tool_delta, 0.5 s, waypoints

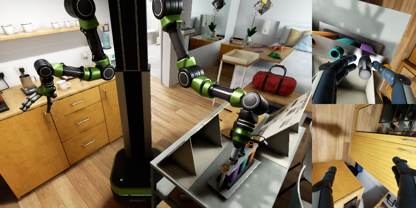R -645 546 824, -45 77 -46, -29 -61 -74, 126, tips 0 -75 146, 12 74 147, -12 74 147. L 321 582 520, 0 100 2, -60 2 -80, 35, tips 0 27 145, 12 -25 146, -12 -25 146. Base. Camera 744, 0 53 85, 100 0 0

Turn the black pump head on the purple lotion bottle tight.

R500501501i500500500m500500500 L500503498498500420491t500495500i500503501m500503501 B500500500
